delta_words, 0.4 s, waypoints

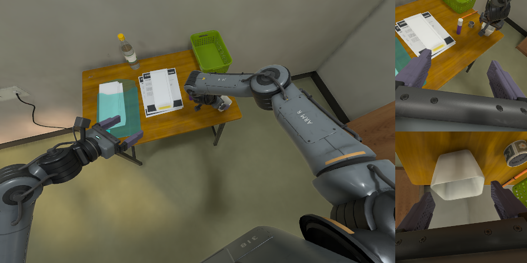R 126 742 470, 50 77 38, -60 0 80, 94. L -239 505 212, 46 53 71, 84 0 -54, 94. Base. Camera 1574, 0 93 36, 100 0 0

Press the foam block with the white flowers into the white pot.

R left 14 up 34 near 10 tipaway 2 cw 3 tipleft 4 L up 1 near 1 B500500500
